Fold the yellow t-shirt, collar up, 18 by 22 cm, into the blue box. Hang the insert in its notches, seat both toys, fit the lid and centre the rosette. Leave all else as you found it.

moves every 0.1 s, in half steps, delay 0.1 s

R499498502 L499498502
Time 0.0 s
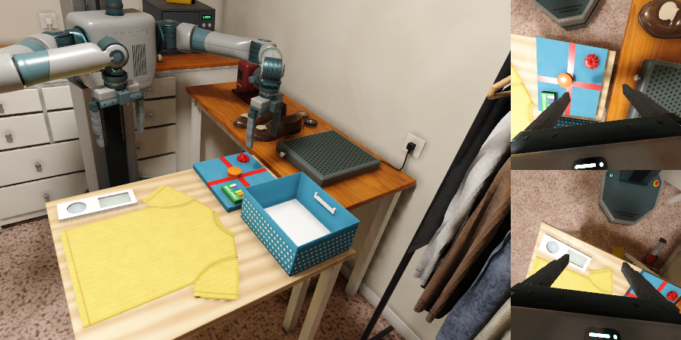C534 R411640494500600500565500576128e337585453 L524650531500600500565500576128e519593616

R507498500 L499494502
R522496496 L499490502
R544496490 L500482503
R566494483 L500476503
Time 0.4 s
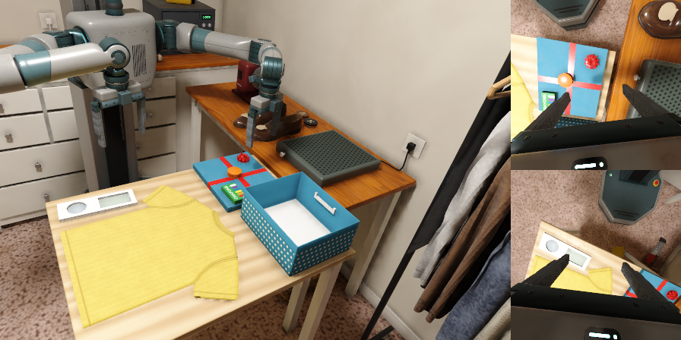C534 R413640493500600500565500576128e339585453 L524649531500600500565500576128e519593615

R584492479 L500468503
R596490475 L498462503
R603490473e585492509 L498460503
R606490472 L498458503
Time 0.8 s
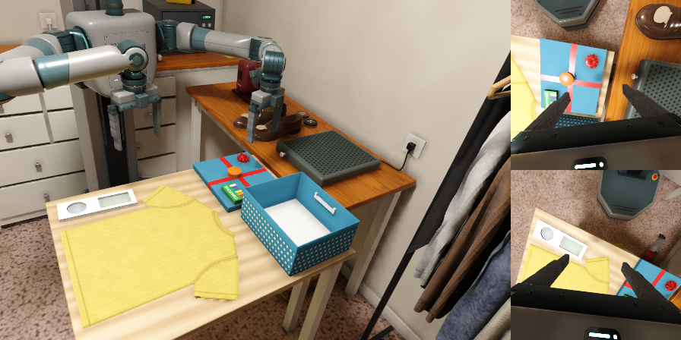C534 R427639489500600501565500576128e350585454 L524644531500600500565500576128e519591615

R607490471 L498458503
R607490471 L499458502
R607492471 L499460502
R607492471 L499460502
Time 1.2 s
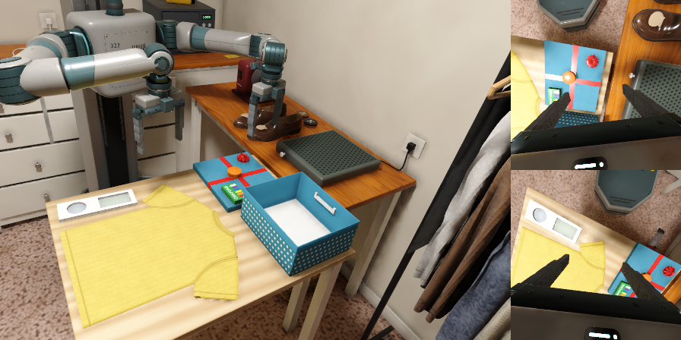C534 R446638484499600501565500576128e365583456 L524638531500600500565500576128e519587615

R603492470 L496460502
R596490472 L496462502
R579492478 L496468502e494478491
R563492484 L499474502e494476498
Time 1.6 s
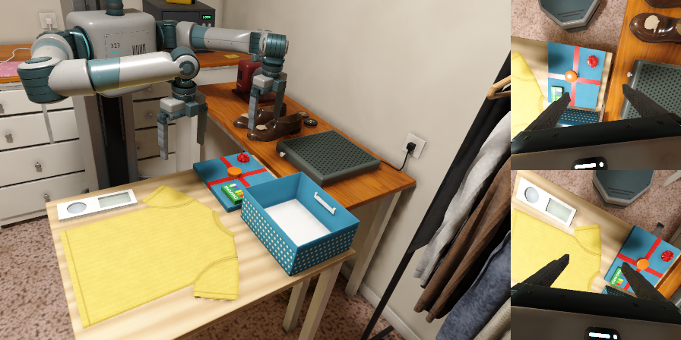C534 R463637479499600501565500576128e380583461 L524631531500600500565500576128e518584614

R540494489 L499482502e495478497
R521496495
hold
hold
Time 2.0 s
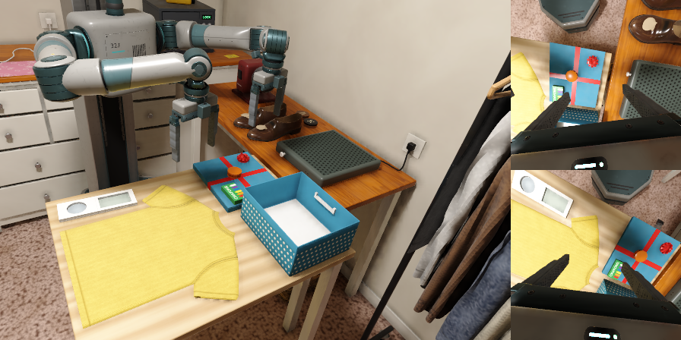C534 R470636478500600500565500576128e387582464 L524629531500600500565500576128e518580614

L499498502
hold
hold
hold
R496496502 L498496503
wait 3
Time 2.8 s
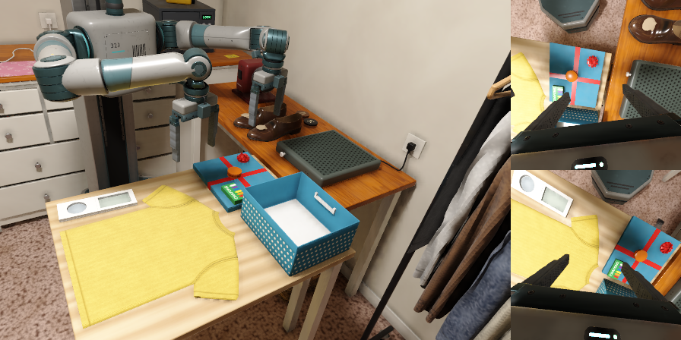C534 R470636478500600500565500576128e387582464 L524629531500600500565500576128e518580614

L498498503
B502499497
B509497490
B517494480
B526491470
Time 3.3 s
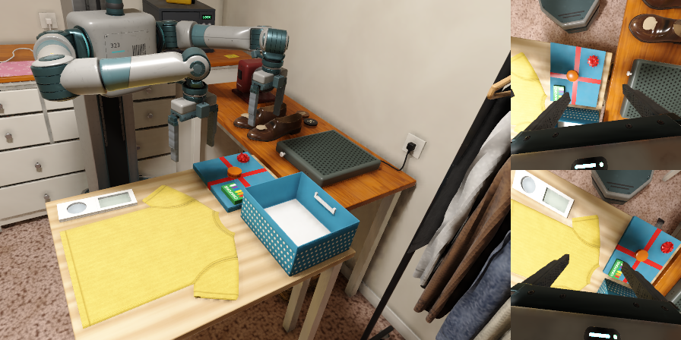C534 R469636477500600500566500575128e386582463 L524628530500600500566500575128e518580611

B533488461
R497500498 B540485453
B545483447
B548482443
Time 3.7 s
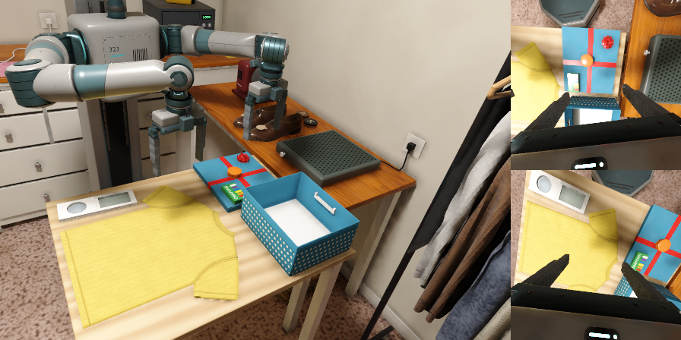C534 R460636453500600500574500568128e376582450 L520629500500600500574500567128e523580583

B549481441
B550481440
L496496502 B549481441
B546483445
